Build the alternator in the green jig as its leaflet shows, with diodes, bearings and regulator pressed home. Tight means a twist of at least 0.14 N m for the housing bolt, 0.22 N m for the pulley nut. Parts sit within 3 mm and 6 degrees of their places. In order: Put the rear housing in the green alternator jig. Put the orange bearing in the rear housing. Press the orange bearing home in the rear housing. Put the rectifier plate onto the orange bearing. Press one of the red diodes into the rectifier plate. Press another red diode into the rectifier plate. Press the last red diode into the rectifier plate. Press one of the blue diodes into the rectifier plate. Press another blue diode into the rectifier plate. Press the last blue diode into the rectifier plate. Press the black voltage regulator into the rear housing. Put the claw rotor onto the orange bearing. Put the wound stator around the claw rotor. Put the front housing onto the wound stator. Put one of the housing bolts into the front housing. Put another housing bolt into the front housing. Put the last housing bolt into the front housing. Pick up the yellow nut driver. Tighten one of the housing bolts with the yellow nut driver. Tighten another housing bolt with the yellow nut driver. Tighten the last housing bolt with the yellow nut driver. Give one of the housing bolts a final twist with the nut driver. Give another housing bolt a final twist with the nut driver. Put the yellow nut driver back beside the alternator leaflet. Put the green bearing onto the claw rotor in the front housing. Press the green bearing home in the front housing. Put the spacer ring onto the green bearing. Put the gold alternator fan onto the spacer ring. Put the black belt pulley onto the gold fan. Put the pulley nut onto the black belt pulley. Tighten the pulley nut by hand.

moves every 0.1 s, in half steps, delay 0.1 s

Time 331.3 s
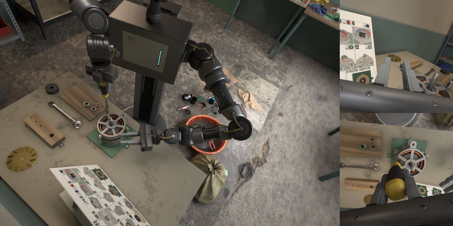C554 R462673394500600499595500469029e418569429 L484697348401500485485500599024e611672359

R498508501
R500504500500498500500
hold
hold
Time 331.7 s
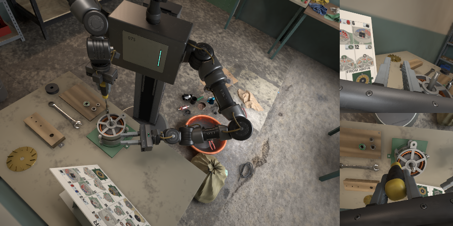C554 R462674394500600499595500470029e418569428 L484697348401500485485500599024e611672359

hold
R498500501500550500500
R498500501500600500500e502500499
R498500501500622500500
